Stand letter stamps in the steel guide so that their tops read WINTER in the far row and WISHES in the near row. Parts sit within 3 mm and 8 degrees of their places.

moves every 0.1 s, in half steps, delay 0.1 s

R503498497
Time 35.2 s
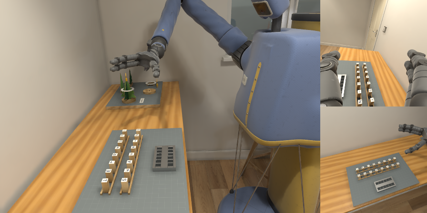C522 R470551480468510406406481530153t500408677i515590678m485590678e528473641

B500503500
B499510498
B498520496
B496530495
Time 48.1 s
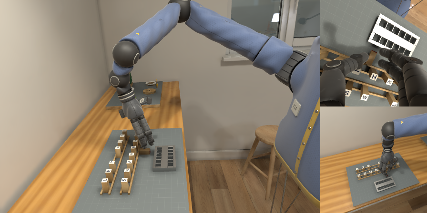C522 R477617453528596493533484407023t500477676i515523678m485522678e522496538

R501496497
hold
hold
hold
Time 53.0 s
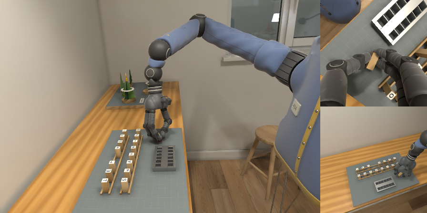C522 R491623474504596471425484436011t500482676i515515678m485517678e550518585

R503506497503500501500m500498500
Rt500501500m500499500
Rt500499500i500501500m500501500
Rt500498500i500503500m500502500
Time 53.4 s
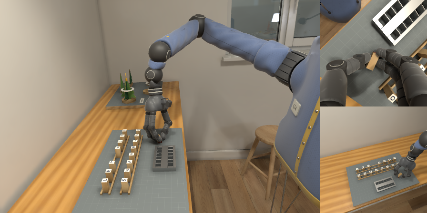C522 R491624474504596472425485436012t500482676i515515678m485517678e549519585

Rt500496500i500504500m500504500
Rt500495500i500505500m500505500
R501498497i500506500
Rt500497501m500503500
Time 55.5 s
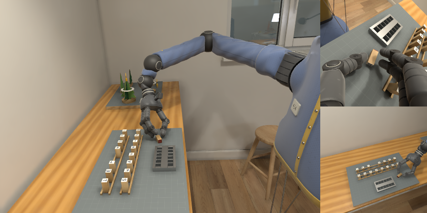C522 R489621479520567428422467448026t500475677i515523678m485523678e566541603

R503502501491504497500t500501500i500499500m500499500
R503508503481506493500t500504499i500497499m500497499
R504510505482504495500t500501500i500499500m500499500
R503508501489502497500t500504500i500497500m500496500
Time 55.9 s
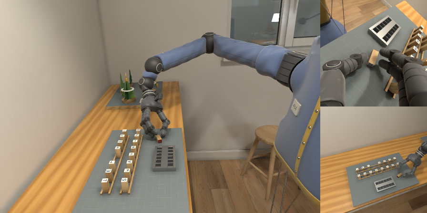C522 R489623480520560422419465453023t500477676i515522678m485522678e570547605

R503506497493502498500t500502500i500498500m500498500
R503506497i500497500m500497500e502502499
Rt500502499i500497499m500498499e503498501
R501500497t500499500i500499500m500499500
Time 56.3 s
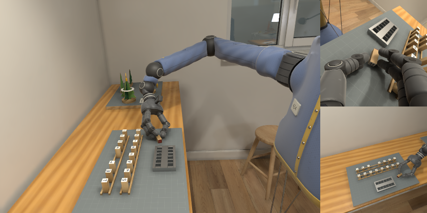C522 R490624480520556419418464455018t500479676i515519678m485519678e571548606

Rt500500501
Rt500502501i500497500m500497500
Rt500504500i500495500m500495500
Rt500505500
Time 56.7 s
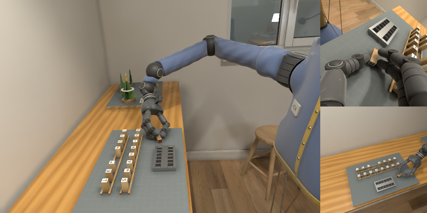C522 R489624480519556419418464455015t500480677i515518678m485518678e571548606

Rt500502500i500499500m500499500
Rt500502499m500499499
Rt500504499i500498500m500496499
hold
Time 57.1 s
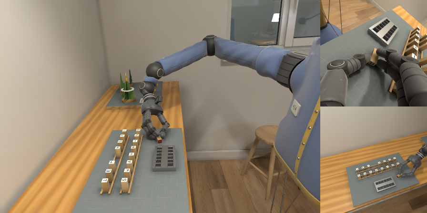C522 R489625480519556419418464455011t500483676i515515678m485517678e571548605

Rt500503499i500498499
Rm500495498
R501494497
R501480497504498501500
R501468497511492503500
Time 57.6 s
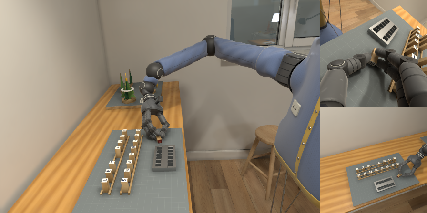C522 R489624480519556420418464455009t500483677i515513677m485517678e570547605

R501466491528480510500
R500470487545470517500e420410441
R501472485557464522500e410386422
R501472485562458529500e413368404
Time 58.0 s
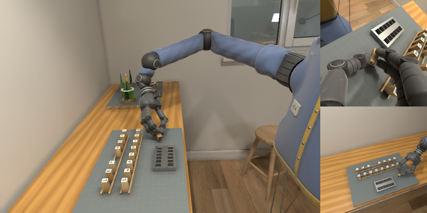C522 R489618479525575439431470435010t500483676i515513677m485517678e557530594

R503470484566454536500
R501472483567452546500
R500478481566450555500
R498486480562448562500e460394395
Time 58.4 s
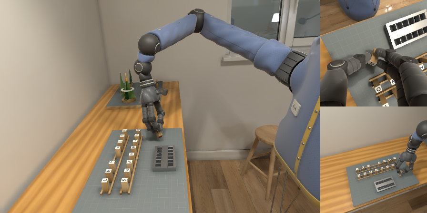C522 R489614478510599486464491407010t500483676i515513677m485517678e544502572

R496496480555448567500e467414403
R495504483543452564500e478420411
R495508485534458561500e487418407
R496512487520470544500e485450427
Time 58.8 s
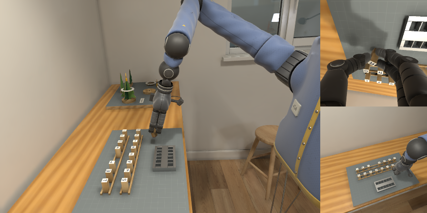C522 R486614475463591516498517401010t500483676i515513677m485517678e539483550

R496520487509484522500
R496518493503494510500
R499510498
hold
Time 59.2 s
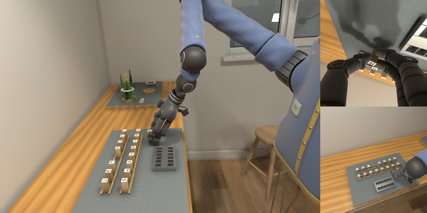C522 R484618473447583517505523403010t500483676i515513677m485517678e535483544

hold
hold
hold
R499500498501496497500
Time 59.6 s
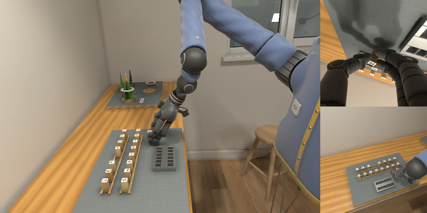C522 R485618473447583517505523403010t500483676i515513677m485517678e535482544

R499502498501492496500
R501504497501492497500
R501504497500494500500
R501504497
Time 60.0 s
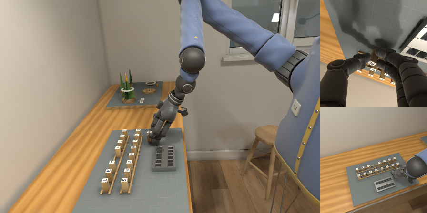C522 R484619473447584515511524404010t500483676i515513677m485517678e536484547

R501506497t500502499m500497499
Rt500501500m500499500
Rt500499500i500501500m500501500
Rt500498500i500503500m500502500
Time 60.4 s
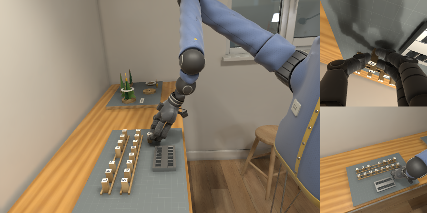C522 R484620473447584515511524403010t500483677i515513677m485517679e535485547

Rt500496500i500504500m500503500
Rt500495500i500505500m500504500
Ri500506501
hold
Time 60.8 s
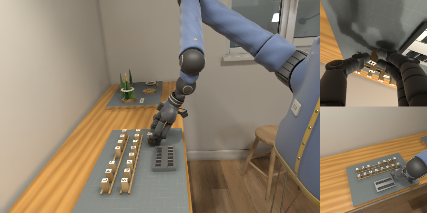C522 R484620473447584515511524403018t500478677i515517677m485521679e535485547

Ri500504501
hold
hold
hold
R501482497498508492500
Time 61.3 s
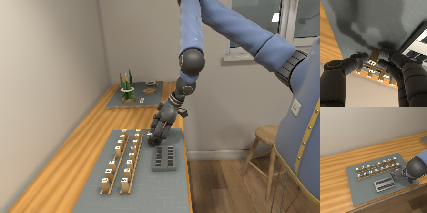C522 R484620473447584515511524403023t500477677i515522678m485522679e535485547

R501468496493520485500
R498464494485540471500e519484507
R494466494474560458500e514500519
R492472494463570455500e513528548
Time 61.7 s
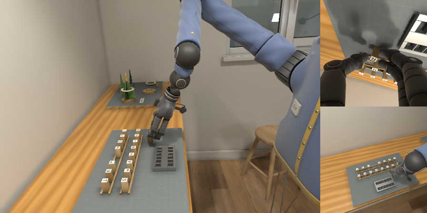C522 R484615472465592517493515401023t500477677i515522678m485522679e539482549

R493480498455574458500e518552576
R494486502449574464500e529576604
R495490504445572473500e546588620
R497494505446568482500e564588622
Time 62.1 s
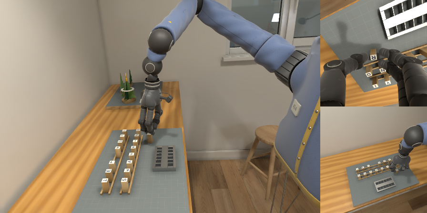C522 R483611472497600493443493418023t500477677i515522678m485522679e545496568

R499496504448562489500
R501498504453556496500
R502502506454552502500e591604609
R503502503456550506500
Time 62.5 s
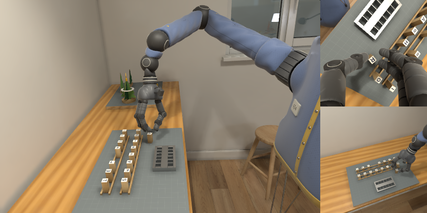C522 R483611472494591460413475458023t500477677i515522678m485522679e561515592

R501502504464542505500
R497502503473530507500
R496502501483518505500
hold
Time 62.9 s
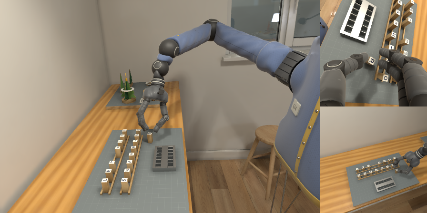C522 R482612473477579444407466490023t500477677i515522678m485522679e573529603

hold
R501500497501500502500
R501510497501502502500
R503520497501504502500
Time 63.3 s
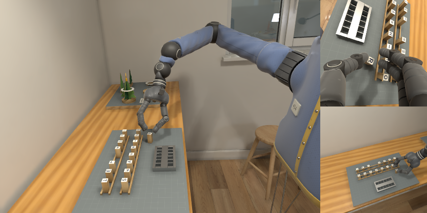C522 R482612473475578443407465492023t500477677i515522678m485522679e574530604

R503524497
R501522497t500503500i500497500m500497500
R499516498t500503499i500498499m500497499e501506502
R501510497t500502500i500498500
